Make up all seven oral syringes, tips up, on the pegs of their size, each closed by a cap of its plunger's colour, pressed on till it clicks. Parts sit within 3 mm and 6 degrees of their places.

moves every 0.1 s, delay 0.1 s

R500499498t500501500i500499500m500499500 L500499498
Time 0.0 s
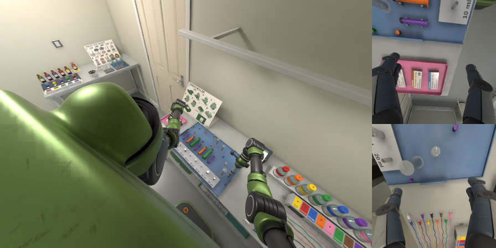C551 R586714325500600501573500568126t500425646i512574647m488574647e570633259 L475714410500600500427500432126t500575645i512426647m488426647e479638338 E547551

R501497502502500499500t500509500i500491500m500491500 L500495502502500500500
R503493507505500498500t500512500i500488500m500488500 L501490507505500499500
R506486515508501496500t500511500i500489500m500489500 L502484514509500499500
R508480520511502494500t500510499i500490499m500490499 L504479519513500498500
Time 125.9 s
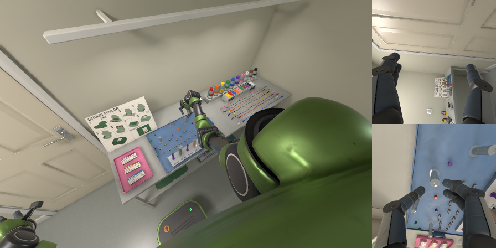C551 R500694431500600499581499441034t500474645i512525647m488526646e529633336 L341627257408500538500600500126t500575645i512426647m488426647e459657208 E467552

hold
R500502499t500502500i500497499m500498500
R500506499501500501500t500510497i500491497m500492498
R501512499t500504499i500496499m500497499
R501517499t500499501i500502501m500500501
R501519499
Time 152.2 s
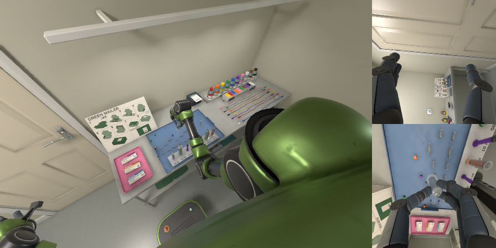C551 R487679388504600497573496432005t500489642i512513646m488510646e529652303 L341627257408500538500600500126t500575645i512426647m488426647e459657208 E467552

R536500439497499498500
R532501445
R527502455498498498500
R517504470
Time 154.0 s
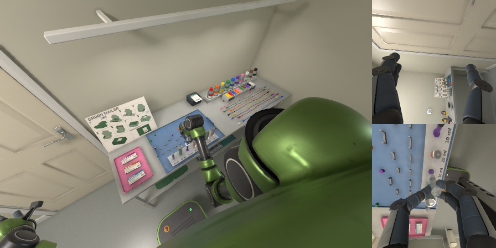C551 R503681361509599493574489434005t500488643i512512646m488509645e539658279 L341627257408500538500600500126t500575645i512426647m488426647e459657208 E467552

R500507499
R501509499
R501514499
R501520499
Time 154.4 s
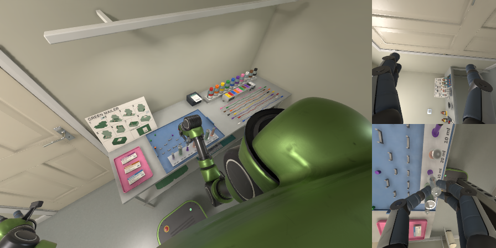C551 R503683361511599492574486434005t500488643i512512646m488509645e539658279 L341627257408500538500600500126t500575645i512426647m488426647e459657208 E467552

R501526499
R501532499
R501537499
R501538499
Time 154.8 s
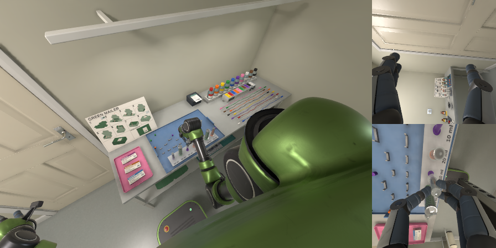C551 R503690362511599493574487434005t500488643i512512646m488509645e539658278 L341628257408500538500600500126t500575645i512426647m488426647e459657209 E467552

R502534499
R502529499
R501520499
hold
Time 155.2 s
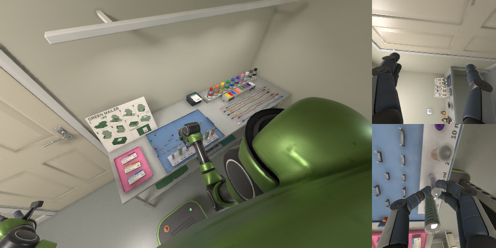C551 R503699362511599492574486434005t500488643i512512645m488509645e540658276 L341627257408500538500600500126t500575645i512426647m488426647e458657209 E467552

Rt500525486i500478490m500480490
hold
hold
R501504499t500512494i500488495m500489495
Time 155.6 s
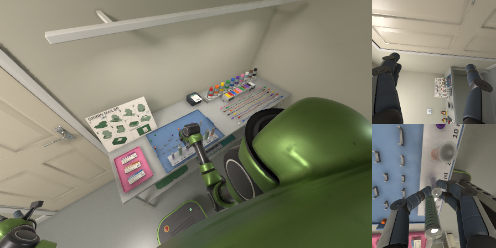C551 R503700362511599493574487434005t500489642i512513646m488509645e540658276 L341627258408500538500600500126t500575645i512426647m488426647e458657209 E467552

R501500499t500499500i500499500m500499500
Rt500498501i500501500m500501500
R501499499t500497501i500501500m500502500
R501498499500499501500t500497501i500502500m500503500
